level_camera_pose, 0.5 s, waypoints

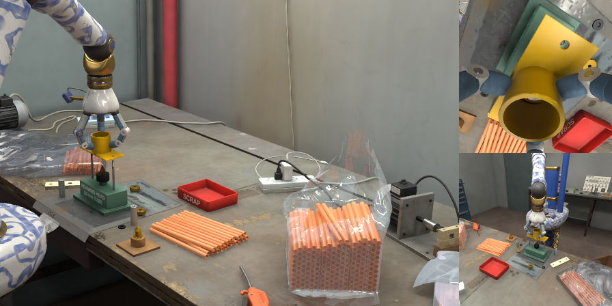R -298 567 1722, 0 100 0, 76 0 65, 41, tips 0 -31 134, 24 13 132, -24 13 132. Base. Camera 718, 1 32 95, 100 -2 0
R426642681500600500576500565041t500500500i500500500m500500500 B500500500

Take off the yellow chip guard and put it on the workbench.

R434639680500600500577500564027t500507497i489495494m510495494
